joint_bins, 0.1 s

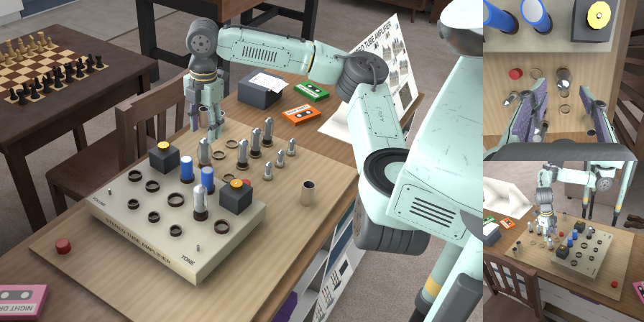R joints 64 102 -80 93 103 -99 -56, 733 -151 140, 0 0 -100, 100 -7 0, 55. Torso joints 603. Base. Camera 170 595 785, 40 -67 -62, -84 -54 4

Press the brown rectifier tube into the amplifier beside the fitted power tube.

128 127 127 129 127 129 129 116 128 128 128 128
